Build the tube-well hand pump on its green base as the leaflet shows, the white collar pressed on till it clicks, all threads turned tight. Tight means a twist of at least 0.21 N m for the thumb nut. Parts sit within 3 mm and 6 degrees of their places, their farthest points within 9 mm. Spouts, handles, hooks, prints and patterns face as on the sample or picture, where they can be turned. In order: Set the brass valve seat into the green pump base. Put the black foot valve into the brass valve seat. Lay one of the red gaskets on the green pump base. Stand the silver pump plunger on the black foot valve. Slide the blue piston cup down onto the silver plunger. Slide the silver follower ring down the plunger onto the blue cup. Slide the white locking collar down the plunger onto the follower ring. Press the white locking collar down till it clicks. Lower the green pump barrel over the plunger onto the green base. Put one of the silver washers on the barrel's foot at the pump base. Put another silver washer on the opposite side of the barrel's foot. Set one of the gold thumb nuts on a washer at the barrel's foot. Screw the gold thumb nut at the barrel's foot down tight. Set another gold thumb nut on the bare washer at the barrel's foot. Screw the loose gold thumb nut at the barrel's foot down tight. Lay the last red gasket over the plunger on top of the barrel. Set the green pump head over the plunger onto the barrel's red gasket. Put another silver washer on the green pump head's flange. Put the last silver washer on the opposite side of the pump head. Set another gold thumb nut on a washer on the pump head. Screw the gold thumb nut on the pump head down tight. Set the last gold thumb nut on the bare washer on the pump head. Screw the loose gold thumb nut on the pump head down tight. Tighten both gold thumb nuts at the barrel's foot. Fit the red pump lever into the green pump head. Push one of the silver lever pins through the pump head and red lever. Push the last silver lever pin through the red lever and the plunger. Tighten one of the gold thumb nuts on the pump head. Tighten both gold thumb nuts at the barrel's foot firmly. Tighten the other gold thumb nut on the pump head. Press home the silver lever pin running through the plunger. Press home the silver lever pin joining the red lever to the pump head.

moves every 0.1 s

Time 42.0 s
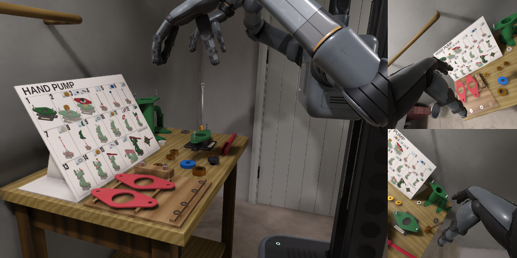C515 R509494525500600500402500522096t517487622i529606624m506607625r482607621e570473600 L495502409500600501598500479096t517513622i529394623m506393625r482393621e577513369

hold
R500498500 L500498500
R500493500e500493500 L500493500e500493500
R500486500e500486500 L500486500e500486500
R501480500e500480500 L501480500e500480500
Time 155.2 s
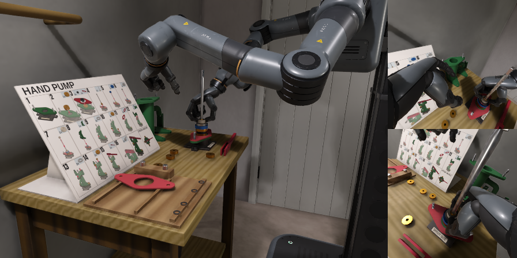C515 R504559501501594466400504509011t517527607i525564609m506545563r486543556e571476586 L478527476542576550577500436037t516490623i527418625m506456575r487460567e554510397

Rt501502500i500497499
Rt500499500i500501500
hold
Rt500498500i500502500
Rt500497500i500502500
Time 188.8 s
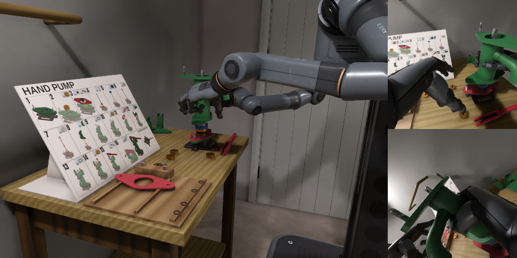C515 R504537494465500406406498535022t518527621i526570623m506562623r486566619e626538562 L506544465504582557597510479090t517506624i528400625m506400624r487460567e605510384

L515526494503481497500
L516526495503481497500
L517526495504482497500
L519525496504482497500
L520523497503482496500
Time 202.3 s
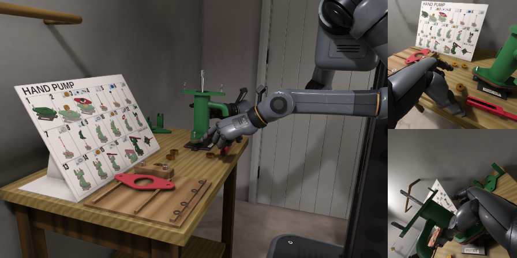C515 R510551511464497407407500536071t517487621i529605624m506544575r487540567e634538566 L521565462479576561594499534071t516513622i529395624m506456575r487460567e641519420

R500500500e503503486
Re502503486
R500496502502499500500t499509502i499495501e500501496 L496498495499500499500t500488502i499509501e494502492
R499486507507495502500t499514502i499490501e495495519 L486494485497499498500t500483500i498515501e482503475
R498476511511492503500t500514502i499489501 L478490473494499496500t501482496i499515499
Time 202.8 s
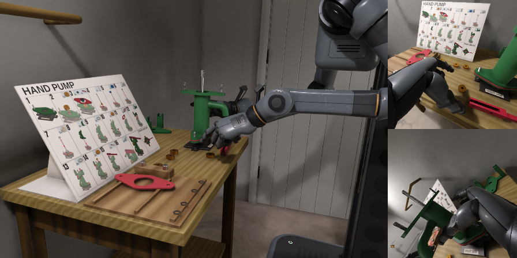C515 R510549512467501406406497533062t517493623i528600625m506544575r487540567e634538565 L518563459480578560594498534057t516503623i528403625m506456575r487460567e637520415

R497470511513491504500i499488497 L474486465493498495500t501486490i499512493
R496467511514490505500t500505500i499489492 L474482461492496494500t500487486i499512486
R497466510515490505500i499488487 L477481459491495494500t500489489i499511486
R497465508515490505500t499487498i499489487 L479480458491494495500t500490494i499510491
R496464505515490505500t500487499i499489491 L480479458490492495500t500491498i499510497e474498480
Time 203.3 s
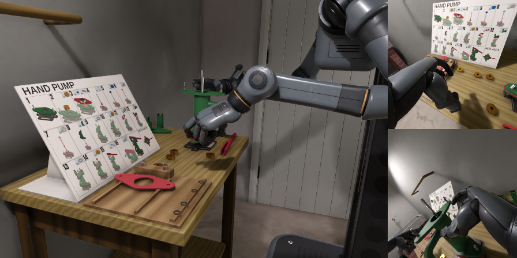C515 R509532518482524405402483514044t517501624i527579613m506544575r487540567e623523591 L505555438484587546591494541026t517482608i527424610m506456575r487460567e622521401

R495464502514489505500i499490496 L482479458490491494500t500495499i499510499e472497481
R494464499514489504500i499490499 L483478458490491494500i500505500e472496482
R494464494515490504500i499495500 L484477458490490494500i500505500e471495484
R493465489515490505500i500495500 L485476457489489493500
R492468483515490505500t500513502i500496498m500500499r500500499 L486477458489488493500t500498500
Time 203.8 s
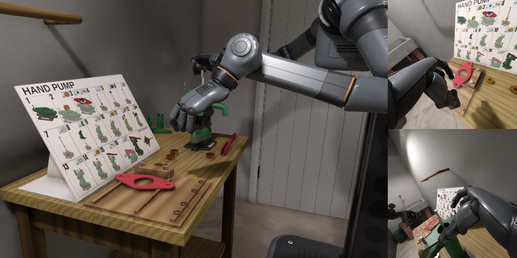C515 R506516518495546411403475492049t517491623i526568609m506544575r487540567e606499606 L497545417488595529583493556016t517477607i526433609m506456575r487460567e607518392

R491471477515490505500t500504501i500499500m500500501r500500501 L487477459489487493500t500496500
R490476472515490505500t500507500i500499500r500500501e463462493 L489477461490487493500t500496500
R490481467515490506500t500506497i500500501m500500501e461464486 L490477463490487493500t500497499i500504498m500500499r500500499
R490487464515491506500t500508495e462467481 L492479467490487494500t500499500i500500499m500500501r500500499
R490493461515491505500t500509491r500500499e463468476 L494481472492488495500t500499499i500502499m500500499
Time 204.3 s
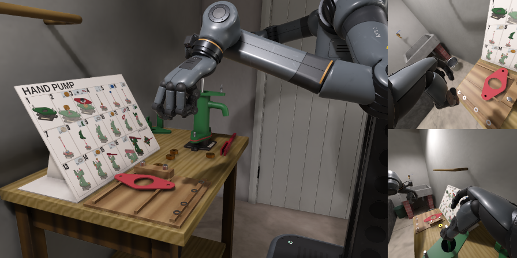C515 R500503502505571429411472465034t517504622i526565609m506544575r487540567e586478602 L491532393497600507564497576010t518473607i525437608m506456574r487460566e591513386

R490498460515491505500t500511485e464471471 L496486480494491496500t500500501i500498501m500500501r500500501
R490503460515491506500t500512488e466472467 L498493491r500500501
R491507460515491506500t500511492e470477464
R492510461515491505500t500510497
R492514461515492505500t500510499
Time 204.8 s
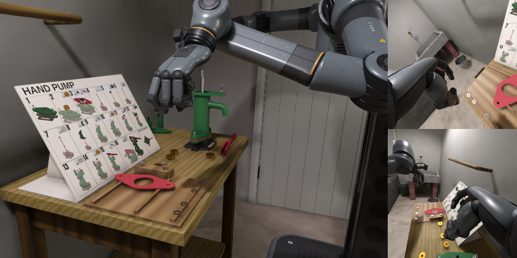C515 R495506481508588453421477443018t517520608i526565609m506544575r487540566e569465583 L490528388500600501558499581010t517473608i526435609m506456575r487460567e587510384

R492519462516492506500t501509498i499491496m500500498r500500499
R492522462516492506500t500499500i500500501m500500499r500500501
R492525463515492506500t500502501i500502501r500500501
R492528465515492506500m500500501r500500501
R492531467516492506500
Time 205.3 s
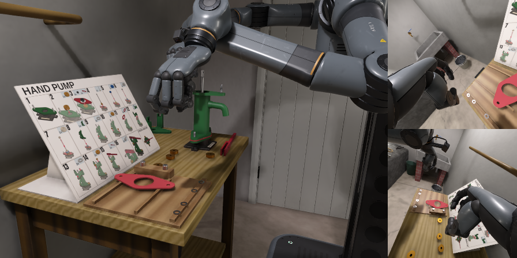C515 R490518462504598481433489426011t517527608i526564609m506544574r487540567e559462556 L490528388500600501558499581010t517473608i526435609m506456575r487460567e587510384

R493532471515492505500
R495532475513493505500
R496525482510495504500
R498511492
R499502499
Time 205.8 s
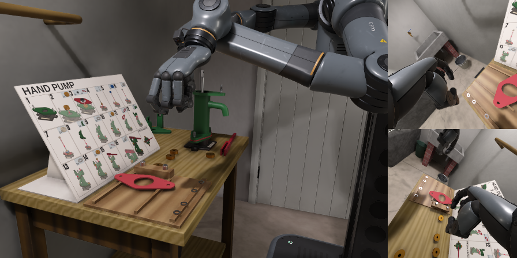C515 R487532452499600503442502419010t517528608i526565609m506544575r487540567e559467534 L490528388500600501558499581010t517473608i526435609m506456575r487460567e587510384

hold
hold
hold
L500500499
L499501499
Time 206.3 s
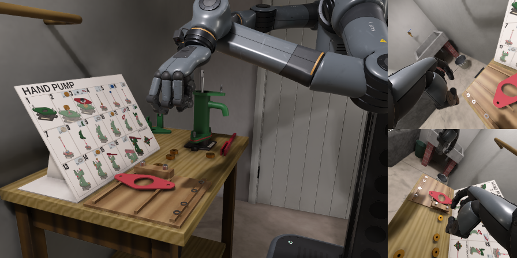C515 R487532452499600502442501419010t517528608i526565609m506544575r487540567e559467534 L490528388500600501558499581010t517473608i526435609m506456575r487460567e587510384

hold
L499500501
hold
hold
hold
B500500507
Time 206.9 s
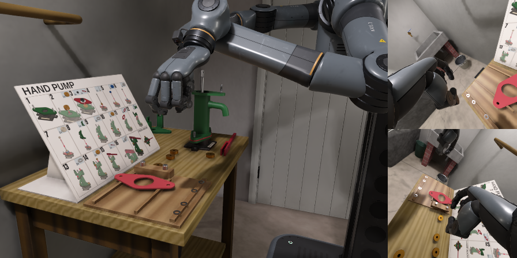C515 R487532452499600502442501419010t517528608i526565609m506544575r487540567e559467534 L489528388500600501558499581010t517473608i526435609m506456575r487460567e586510385

B500500523
R501500499 L501500499 B500500543
R502500497 L502500497 B500500558
R502500496 B500500564
B500500563
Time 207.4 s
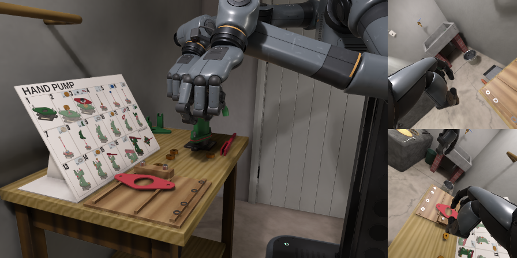C515 R493532434499600502453501412010t517528608i526565609m506544575r487540567e553467522 L503528370500600501547499588010t517473608i526435609m506456575r487460567e603510379

B500500554
B500500541
R499499502 B500500522
R498500502 L499500501
R498500503 L498500502
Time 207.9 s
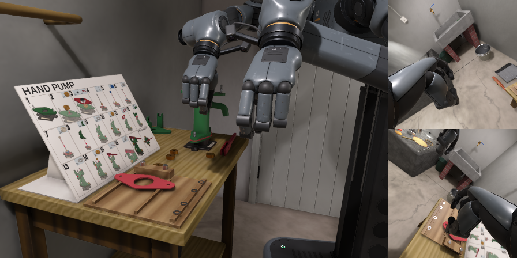C515 R503532413498600502467501406010t517528608i526565609m506544575r487540567e549467512 L523528352500600502533499594010t517473608i526435609m506456575r487460567e617511376

hold
hold
hold
hold
hold
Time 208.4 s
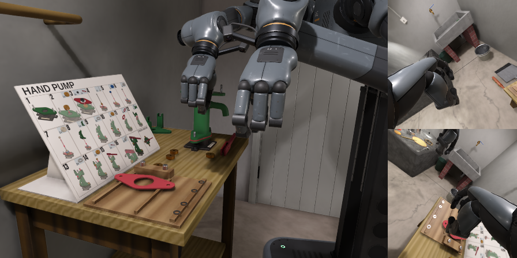C515 R502532414498600502466501406010t517528608i526565609m506544575r487540567e549467513 L522528353500600501534499594010t517473608i526435609m506456575r487460567e616510376

hold
hold
R500503500e500503500 L500503500e500503500
R500509500e500509500 L500509500e500509500
R500516500e500516500 L500516500e500516500
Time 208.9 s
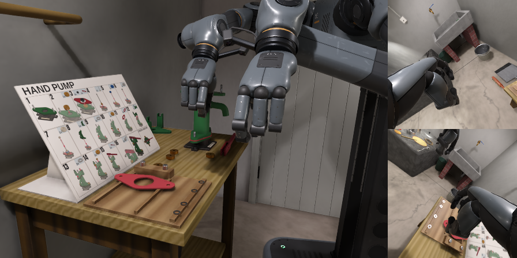C515 R502534414498600502466501406010t517528608i526565609m506544575r487540567e549469513 L522531353500600501534499594010t517473608i526435609m506456575r487460567e616512376

R500522500e500521500 L500522500e501521501
R500526500e501524499 L500526500e502522501
R500524500e500523500 L500524500e501521501
R500521501e500521500 L500521500e500521500
R500519501e500520501 L500519501e500521500
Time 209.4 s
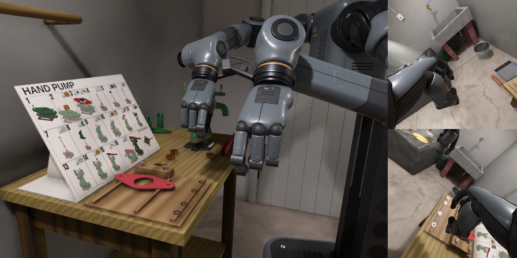C515 R502547414498600502466501406010t517528608i526565609m506544575r487540567e549481512 L522544352500600501533499594010t517473608i526435609m506456575r487460567e617523377

R500520501e500520500 L500520501e500521500
R500520500e500521500 L500520500e500521500
R500520500e500521500 L500520500e500521500
R500520500e500521500 L500519500e500520500
R500519500e500519500 L500518500e500519500
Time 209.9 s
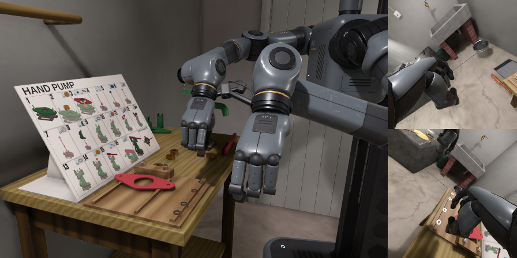C515 R502558414498600502466501406010t517528608i526565609m506544575r487540567e549492513 L522555353500600501533499594010t517473608i526435609m506456575r487460567e617535377

R500519500e500519500 L500519500e500519500
R500519500e500519500 L500519500e500519500
R500519500e500519500 L500519500e500519500
R500518500e500518500 L500518501e500519499
R500513500e499516501 L500514501e499519498
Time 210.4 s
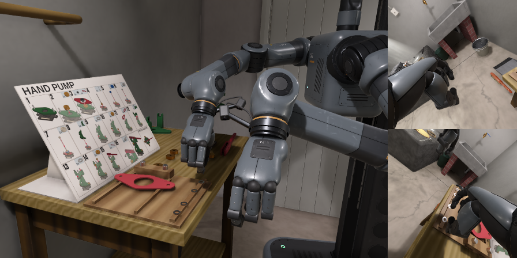C515 R502568414498600502467501406010t517528608i526565609m506544575r487540567e549502512 L522565353500600501533499594010t517473608i526435609m506456575r487460567e617545377

R500507501 L501507500e498513499
hold
hold
hold
hold
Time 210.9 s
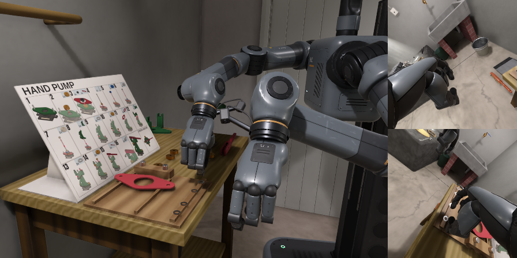C515 R502569414498600502466501406010t517528608i526565609m506544575r487540567e549505513 L522565353500600501533499594010t517473608i526435609m506456575r487460567e616548376

hold
hold
Re500507500
R500499499e501512500
Re502513501
R501492498500501500500
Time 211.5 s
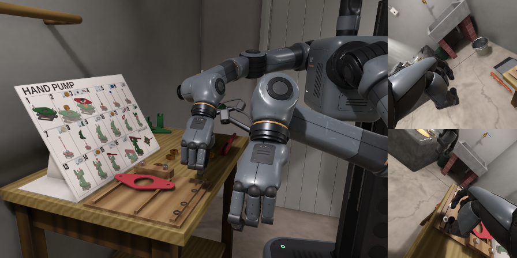C515 R502569414498600502467501406010t517528608i526565609m506544575r487540567e549509513 L522566353500600501533499594010t517473608i526435609m506456575r487460567e617548376

R504476492500503500500
R506474490500503500500
R504491495500502500500
R499514504500500500500e499501503
R495532511500498500500e498508505
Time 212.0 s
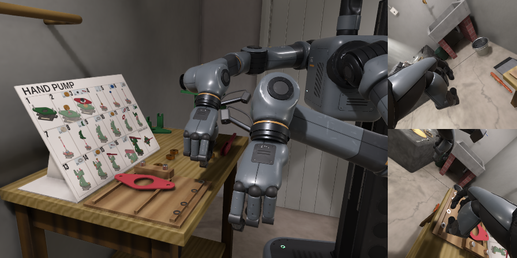C515 R504564411498600502463501407010t517528608i526565609m506544575r487540567e550505512 L522566352500600501533499594010t517473608i526435609m506456575r487460567e617548376

R495532512500497500500e498510504
R498518506
hold
R501500500
hold
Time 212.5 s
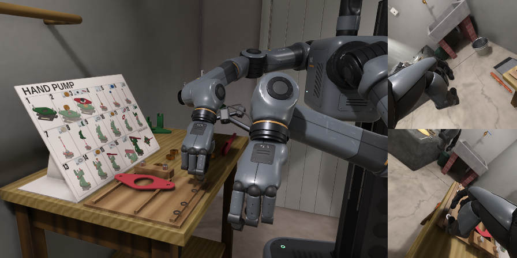C515 R502573414498600502466501406010t517528608i526565609m506544575r487540567e549507513 L522566353500600501533499594010t517473608i526435609m506456575r487460567e616548376

hold
hold
R500505501
R500510501
R500512501
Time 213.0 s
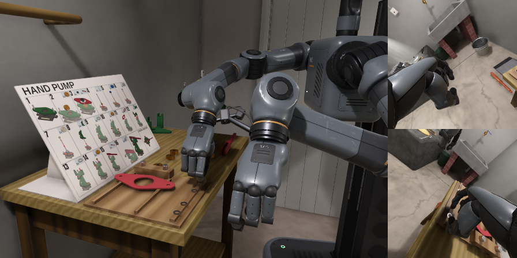C515 R502574415498600502466501406010t517528608i526565609m506544575r487540567e549509513 L522566353500600501533499594010t517473608i526435609m506456575r487460567e616548376

R499509500
R500507500
hold
hold
R498505502 L495502501
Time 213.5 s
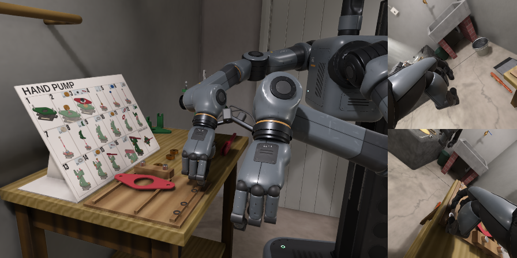C515 R503576414497600502466501406010t517528608i526565609m506544575r487540567e550510512 L523565352499600501533499594010t517473608i526435609m506456575r487460567e617548376

hold
hold
L497500501
R498506502
hold
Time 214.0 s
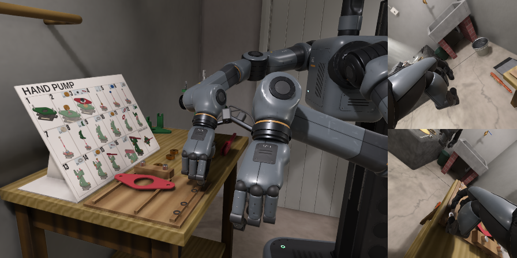C515 R503576415497600502466501406010t517528608i526565609m506544575r487540567e550510513 L523565353499600501533499594010t517473608i526435609m506456575r487460567e616548376

R498507501
hold
hold
R496503501500500499500
hold
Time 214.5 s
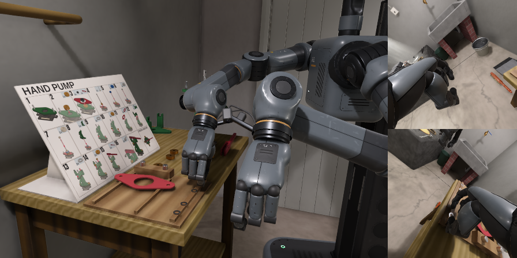C515 R502576415497600502466501406010t517528608i526565609m506544575r487540567e550510512 L523565353499600501533499594010t517473608i526435609m506456575r487460567e616548376

R496503501
hold
hold
R498499499500500500500
R499496497
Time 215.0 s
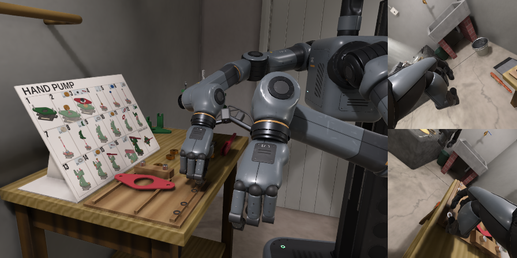C515 R501576415497600502466500406010t517528608i526565609m506544575r487540567e550510512 L523565353500600501533499594010t517473608i526435609m506456575r487460567e616548376

R501493496
R504494497
hold
hold
hold
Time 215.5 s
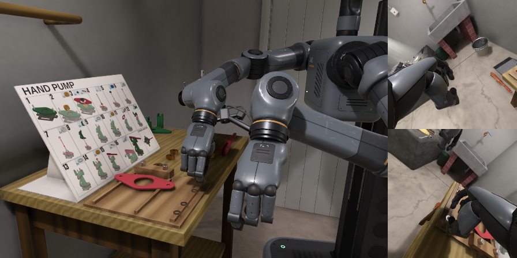C515 R502573413496600502466500406010t517528608i526565609m506544575r487540567e550508511 L522565353500600501533499594010t517473608i526435609m506456575r487460567e616548376

hold
R501499500t500506500i500495500
hold
R500500500i500495500
Rt500502499i500495499 L500501500
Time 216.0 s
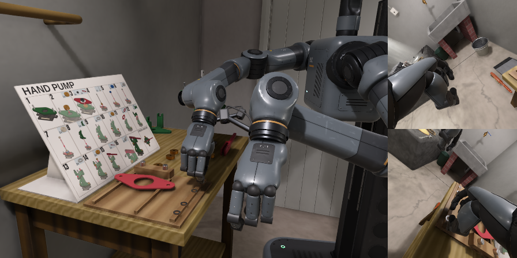C515 R502573413496600502466500406003t517533608i525560609m506544575r487540567e550508511 L522566353500600501533499594010t517473608i526435609m506456575r487460567e616548376

Ri500495500
Rt500501500i500495500
Rt500502500i500495500
Rt500504500i500495500
Rt500504500i500496500
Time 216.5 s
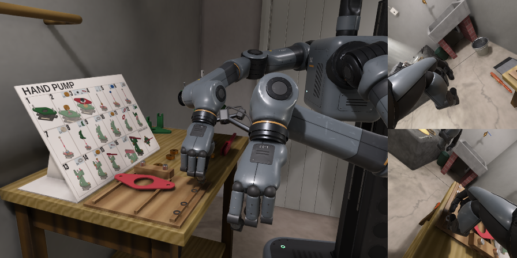C515 R502573413496600502466500406000t518536608i524553609m506544575r487540567e550508511 L522566353500600501533499594010t517473608i526435609m506456575r487460567e616548376

Rt500504500
Rt500504500
Rt500505500
Rt500501498i500497498m500500499r500500499
Rt500502498m500500497r500500497
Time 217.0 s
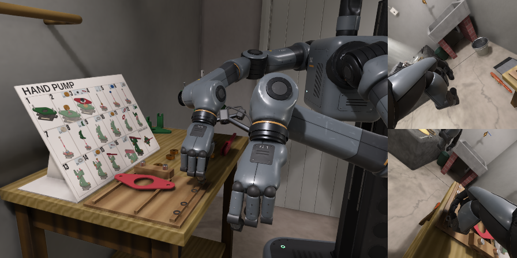C515 R502573413496600502466500406000t517540608i524552610m506544575r487540567e550508511 L522566353500600501533499594010t517473608i526435609m506456575r487460567e616548376

hold
Rm500500497r500500497
Rm500500497r500500497
Rm500500497
Rr500501498
hold
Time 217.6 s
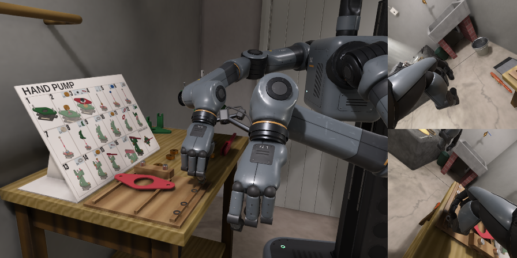C515 R502573413496600502466500406000t517539607i524550609m506544569r487541561e550508511 L522566353500600501533499594010t517473608i526435609m506456575r487460567e616548376

hold
R500498500 L500498500
R500492500e500492500 L500492500e500492500
R500483501e500483500 L500483501e500483500
R500477501e500478500 L500477501e500478500
R501477501e500478500 L501476501e500478500
